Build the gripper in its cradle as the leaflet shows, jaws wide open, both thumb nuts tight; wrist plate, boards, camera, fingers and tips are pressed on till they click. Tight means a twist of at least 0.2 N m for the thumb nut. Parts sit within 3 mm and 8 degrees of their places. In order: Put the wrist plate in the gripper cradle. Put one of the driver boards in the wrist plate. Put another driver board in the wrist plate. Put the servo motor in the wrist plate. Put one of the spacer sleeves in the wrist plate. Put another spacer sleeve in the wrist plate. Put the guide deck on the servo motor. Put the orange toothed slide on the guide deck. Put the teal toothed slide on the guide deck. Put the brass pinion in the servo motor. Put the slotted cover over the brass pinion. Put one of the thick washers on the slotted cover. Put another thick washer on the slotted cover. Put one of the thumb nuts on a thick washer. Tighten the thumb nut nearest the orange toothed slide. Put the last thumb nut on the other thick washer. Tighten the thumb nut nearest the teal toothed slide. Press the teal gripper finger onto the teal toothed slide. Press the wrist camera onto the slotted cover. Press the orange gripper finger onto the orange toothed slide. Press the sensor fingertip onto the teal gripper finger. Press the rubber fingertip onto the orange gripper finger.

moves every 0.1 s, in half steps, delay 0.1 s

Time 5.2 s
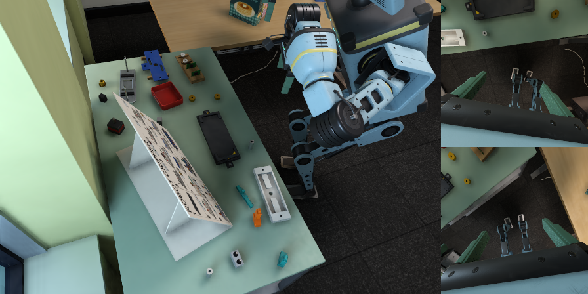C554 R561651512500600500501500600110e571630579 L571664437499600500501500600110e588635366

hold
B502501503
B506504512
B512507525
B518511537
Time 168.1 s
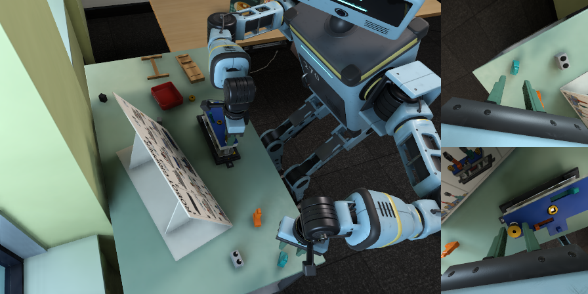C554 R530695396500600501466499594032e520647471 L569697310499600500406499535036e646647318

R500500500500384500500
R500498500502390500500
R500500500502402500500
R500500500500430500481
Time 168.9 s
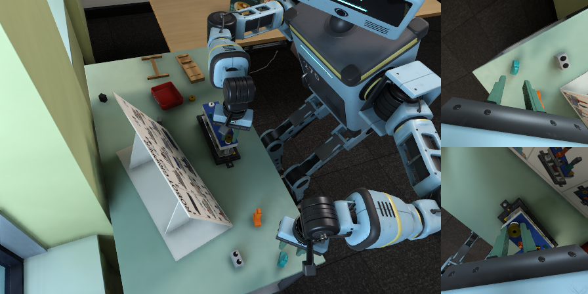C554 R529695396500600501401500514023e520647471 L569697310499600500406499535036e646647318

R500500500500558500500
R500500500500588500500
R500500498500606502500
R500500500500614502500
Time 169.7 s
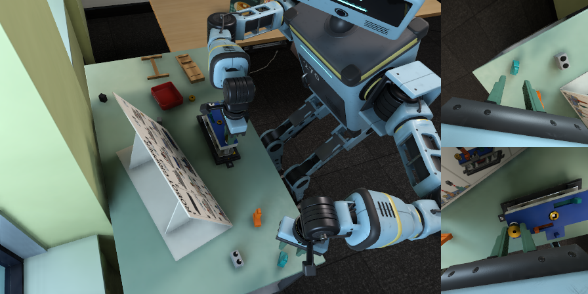C554 R530695396500600501482499598023e520648471 L569697310499600500406499535036e646647318

R500500500500618502500
R500500500500618502500
R500500500500618502500
R500500502500618502500
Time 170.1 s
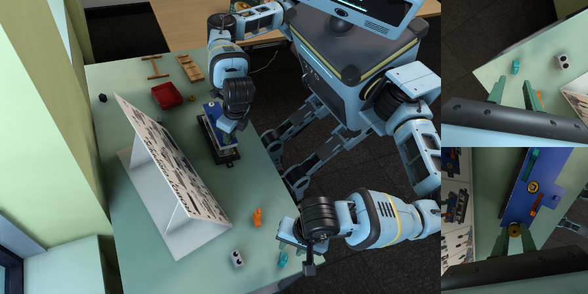C554 R530695396501600501572499569023e520648471 L569697310499600500406499535036e646647318

R500500502500618504500
R500500502500618504500
R500500502500616502500
R500500502500616502500
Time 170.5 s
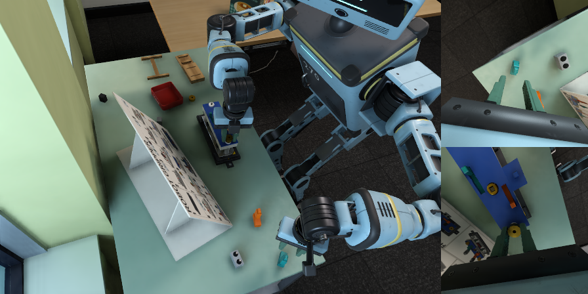C554 R529695396500600501599500488023e520649471 L569698309499600500406499535036e646647318

R502500502500618502500
R502500502500618502500
R502500502500616502500
R502500502500616502500
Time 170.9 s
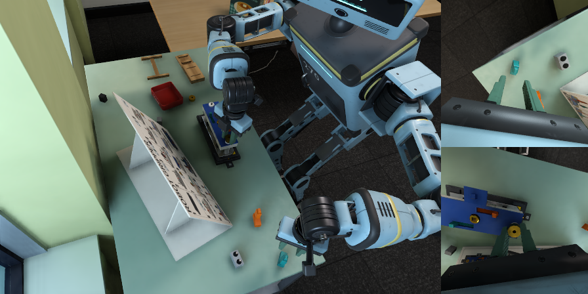C554 R529695396500600501563501422023e520650471 L569698310499600500406499535036e646647318

R502500502500618502500
R502500500500618502500
R502500500500616502500
R502500500500610500500
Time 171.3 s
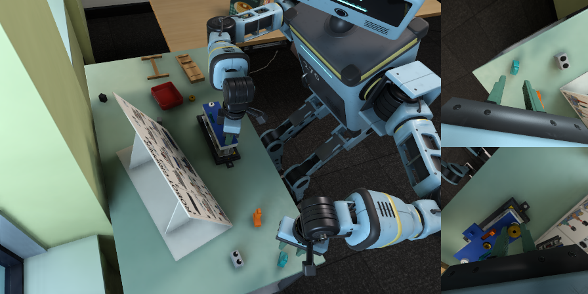C554 R529695396500600501470501405023e520651471 L569697310499600500406499535036e646647318

R502500500500598500500
R502500500500570500500
R502500500500534500500
hold
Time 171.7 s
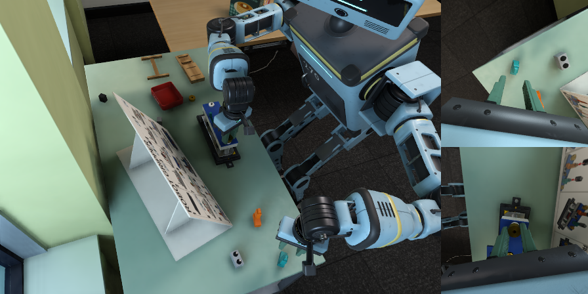C554 R529695396500600501422501437023e520652471 L569697310499600500406499535036e646647318

hold
R502500500500498502514
R502500500500498502509
hold
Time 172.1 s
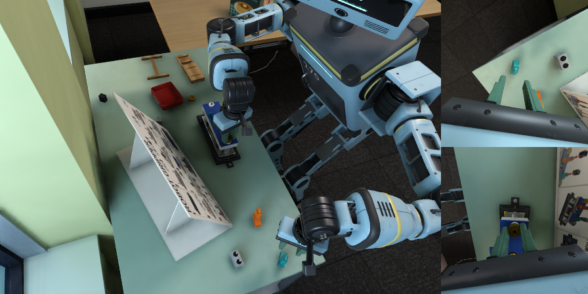C554 R529695396500600501419501441024e520652471 L569697310499600500406499535036e646647318

R498500500500500500500
R498500500500494500500
R500500500500462500500
R500500500500426498500
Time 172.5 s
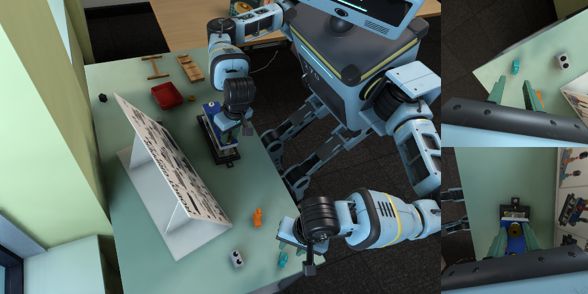C554 R529695396499600501421500439032e520652470 L569697310499600500406499535036e646647318

R500500500500400498500
R500500500500388500500
R500500500500384500500
R500500500502384500500
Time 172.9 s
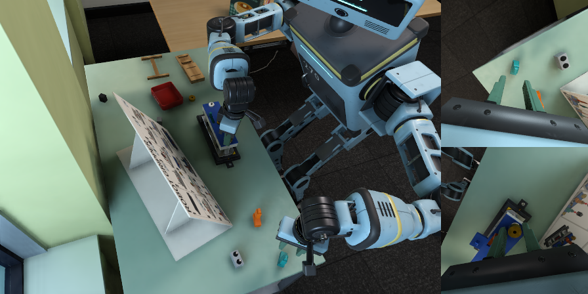C554 R529695396500600501487501401032e520650471 L569697310499600500406499535036e646647318

R500500500502382500500
R500500500500382498500
R500500500500382498500
R500500500500384500500
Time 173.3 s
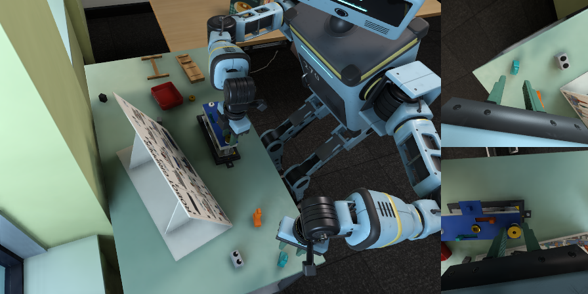C554 R529695396500600501568501427032e520649471 L569697310499600500406499535036e646647318

R500500500500384500500
R500500500502382500500
R500500500502382498500
R500500500500384498500
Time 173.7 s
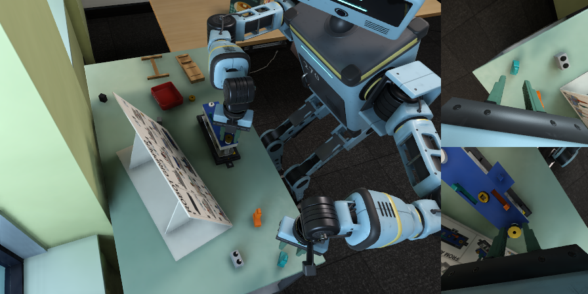C554 R529695396499600501600501495032e520649471 L569697310499600500406499535036e646647318

R500500500500384498500
R500500500500382500500
R500500500500382500500
R500500500502384500500
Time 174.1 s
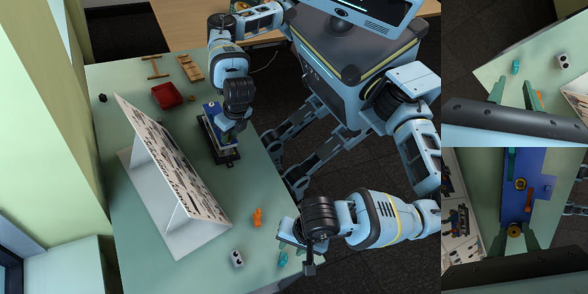C554 R530695396500600501568500574032e520648471 L569697310499600500406499535036e646647318

R500500500502384500500
R500500500502382498500
R500500500500382498500
R500500500500382500500
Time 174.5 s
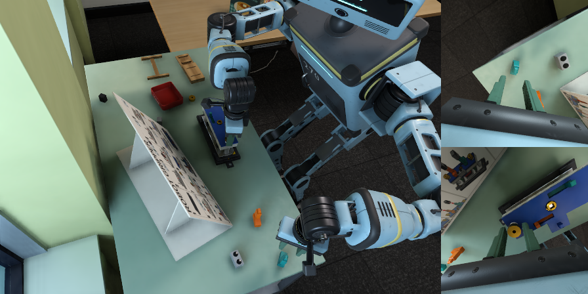C554 R530695396500600501487499599032e520647471 L569697310499600500406499535036e646647318

R500500500500384500500
R500500500502386500500
R500500500502396500500
R500500500502412498481
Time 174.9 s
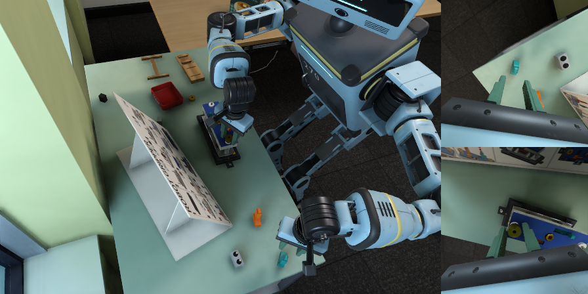C554 R530695396499600501411499545032e520647471 L569697310499600500406499535036e646647318

R500500500500448498500
R500500498500482500500
hold
R500500498500506500500
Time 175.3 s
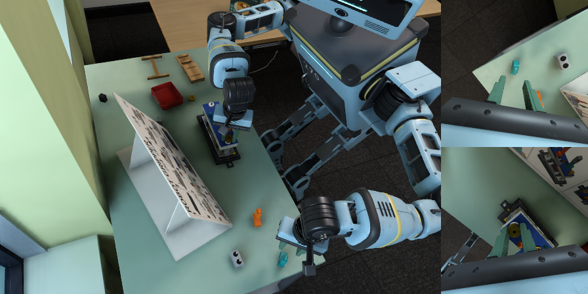C554 R529695396500600501401500515023e520647471 L569697310499600500406499535036e646647318

R500500500500538500500
R500500500498574502500
R500500498498600502500
R500500498498612502500
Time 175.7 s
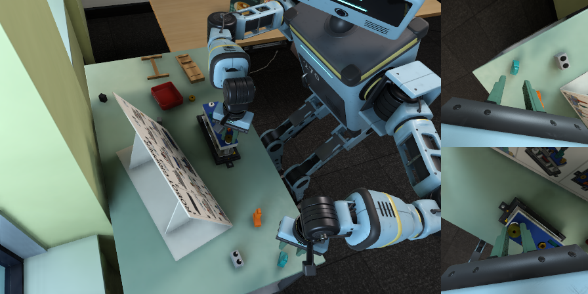C554 R529695396500600501413499550023e520647471 L569697310499600500406499535036e646647318

R500500500498616502500
R500500500500618502500
R500500500500618502500
R500500500500618502500
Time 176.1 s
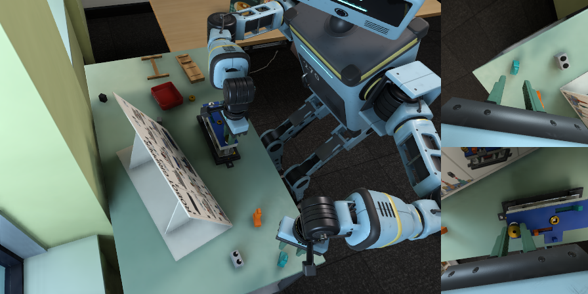C554 R530696396500600501471499596023e520648471 L569697310499600500406499535036e646647318

R500500500500618502500
R500500500500618502500
R500500500500616502500
R500500502500616502500
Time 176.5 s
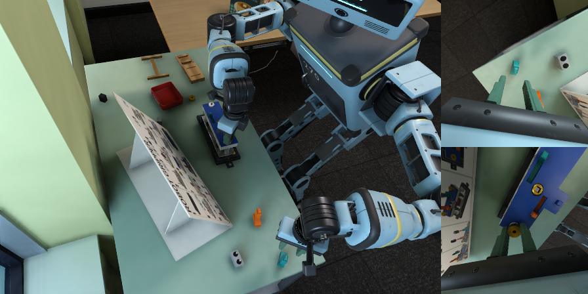C554 R530696396501600501556499583023e520648471 L569697310499600500406499535036e646647318

R500500502500618502500
R500500502500618504500
R500500502500618504500
R500500502500616502500
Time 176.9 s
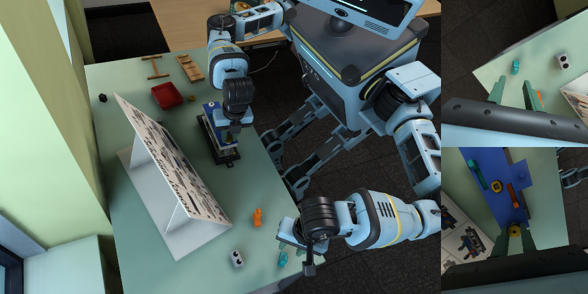C554 R529696396500600501599500510023e520649471 L569698309499600500406499535036e646647318

R500500502500616502500
R502500502500618502500
R502500502500618502500
R502500502500616502500
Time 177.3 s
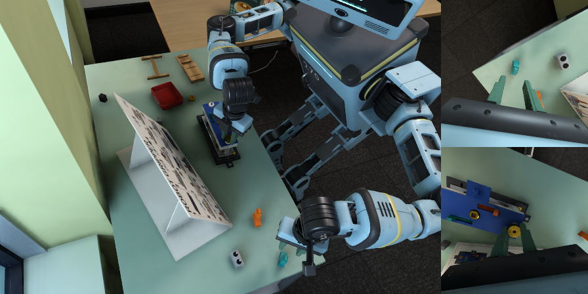C554 R529696396500600501563500422023e520650471 L569698310499600500406499535036e646647318

R502500502500616502500
R502500500500618502500
R502500500500618502500
R502500500500614502500
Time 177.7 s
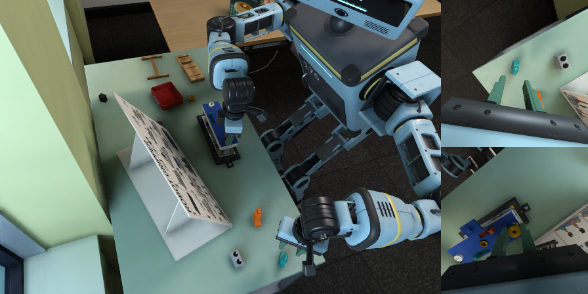C554 R529696396500600501481501402023e520651471 L569697310499600500406499535036e646647318

R502500500500604500500
R502500500500588500500
R502500500500552500500
R502500500500518500500
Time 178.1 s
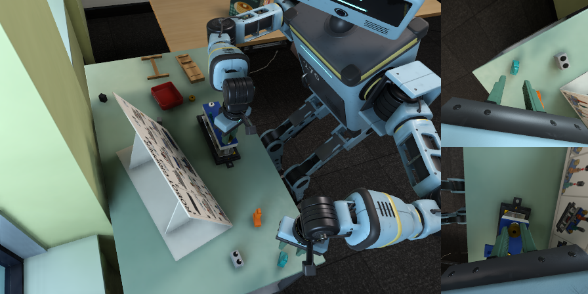C554 R529696396500600501425501434023e520652471 L569697310499600500406499535036e646647318

hold
hold
R502500500500500500514
R502500500500500500509
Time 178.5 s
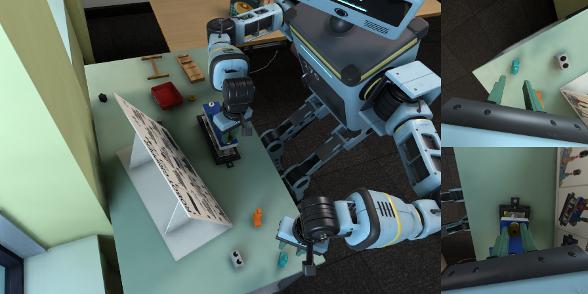C554 R529696396500600501419501441023e520652471 L569697310499600500406499535036e646647318

hold
hold
R498500500500478500500
R498500500500442500500
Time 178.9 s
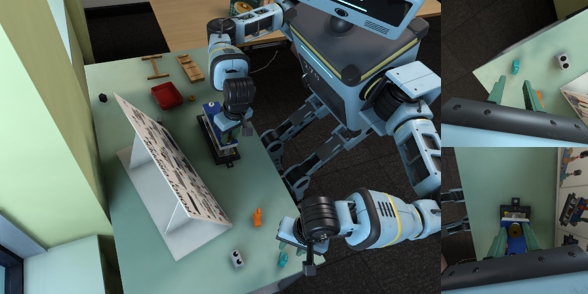C554 R530696396500600501420501439032e520652471 L569697310499600500406499535036e646647318

R500500500500412500500
R500500500500394500500
R500500500500386500500
R500500500500382500500
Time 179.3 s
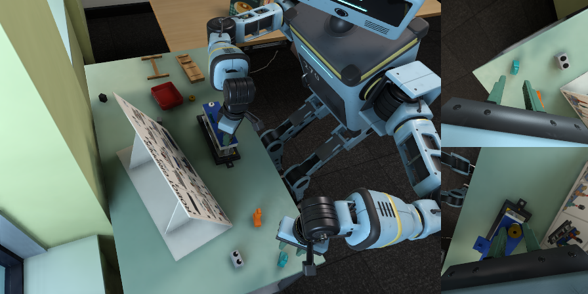C554 R529696396500600501476501403032e520651471 L569697310499600500406499535036e646647318

R500500500502382500500
R500500500502382498500
R500500500502382498500
R500500500500384500500
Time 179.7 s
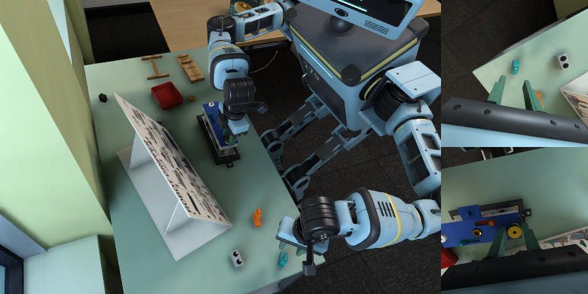C554 R530696396500600502560501420032e520650471 L569697310499600500406499535036e646647318

R500500500500384500500
R500500500500382498500
R500500500500382498500
R500500500500384500500
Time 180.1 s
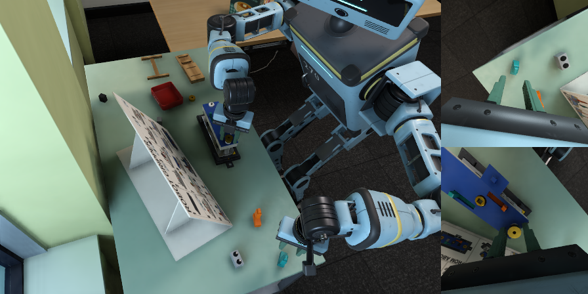C554 R530696396500600501599501484032e520649471 L569697310499600500406499535036e646647318

R500500500500384500500
R500500500502382498500
R500500500502382498500
R500500500500382500500
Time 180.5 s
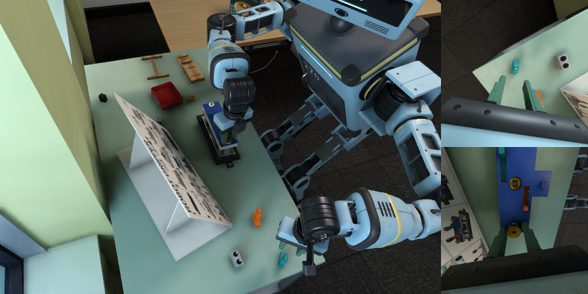C554 R529696396500600501575499566032e520648471 L569697310499600500406499535036e646647318

R500500500500382500500
R500500500502384500500
R500500500502384500500
R500500500500382498500
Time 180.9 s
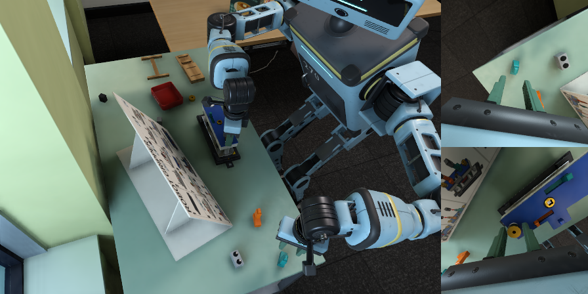C554 R530696396499600501498499600032e520648471 L569697310499600500406499535036e646647318

R500500500500382498500
R500500500502384500500
R500498500502390500500
R500498498500402498500
